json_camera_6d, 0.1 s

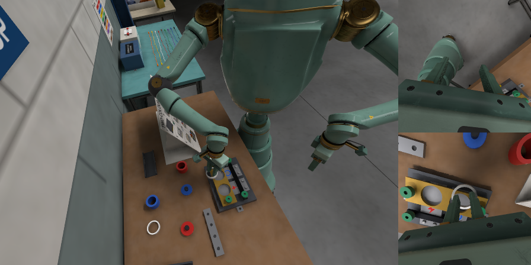R 57 169 812, -4 74 67, -69 -50 51, 21. L 455 112 722, 10 64 76, -72 57 -39, 66. Base. Camera 806, -10 -65 -76
{"right": {"position": [0.057, 0.169, 0.812], "rotation": [-0.719, 0.440, -0.538, -0.694, -0.504, 0.514], "gripper": 0.021}, "left": {"position": [0.455, 0.112, 0.722], "rotation": [0.688, 0.509, -0.517, -0.719, 0.574, -0.392], "gripper": 0.066}, "base": [0.000, 0.000, 0.000]}

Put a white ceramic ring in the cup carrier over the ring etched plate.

{"right": {"position": [0.081, 0.172, 0.819], "rotation": [-0.701, 0.453, -0.551, -0.712, -0.489, 0.504], "gripper": 0.025}, "left": {"position": [0.455, 0.112, 0.722], "rotation": [0.688, 0.509, -0.517, -0.719, 0.574, -0.392], "gripper": 0.066}, "base": [0.000, 0.000, 0.000]}
